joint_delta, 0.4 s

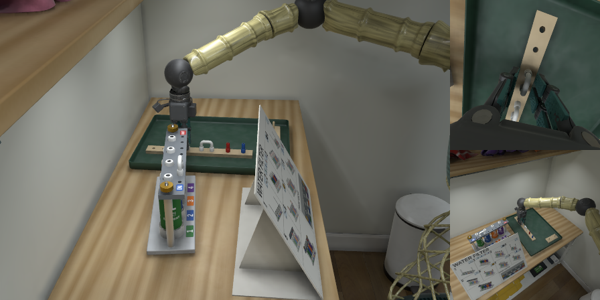R joints 103 36 58 70 -71 -71 35, 924 -319 848, 1 0 -100, -12 -99 0, 32. Torso joints 597. Base. Camera 815 1047 1557, -2 -88 -48, -100 2 0

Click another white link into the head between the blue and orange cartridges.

R501501500501500500500468 B500500500
